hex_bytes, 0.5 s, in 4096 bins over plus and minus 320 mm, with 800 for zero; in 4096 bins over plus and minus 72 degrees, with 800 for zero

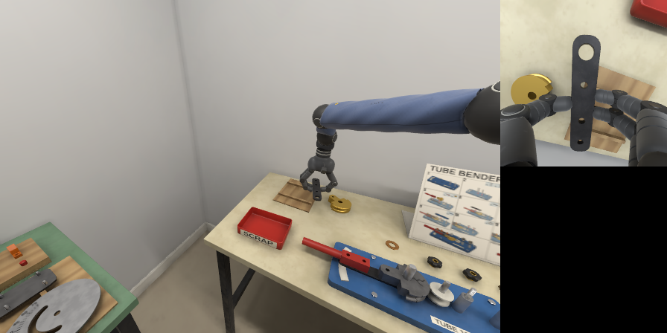R 308 493 739, -2 100 -1, -96 -2 27, 30, tips 0 -28 159, 15 25 160, -15 25 160. Base. Camera 584, 0 45 90, 100 0 0

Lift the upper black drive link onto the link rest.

67E8C994C7FF7FB98DE5E8008008008008008008008008007FF8007FF
